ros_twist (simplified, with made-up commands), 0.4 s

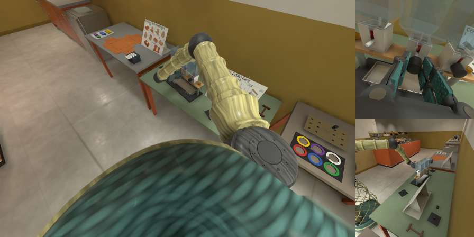R 879 -580 928, 9 -94 -33, -100 -10 0, 30. Base. Head -34 57. Camera 108 -40 1638, 45 -30 -84, -56 -83 0

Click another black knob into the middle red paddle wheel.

twist: {linear: {x: 0.001, y: -0.017, z: 0.001}, angular: {x: 0.00, y: 0.00, z: 0.00}}
gripper: {position: 0.016}
cmd_vel: {linear: {x: 0.000, y: 0.000}, angular: {z: 0.000}}
head: {pan: 0.00, tilt: 0.00}
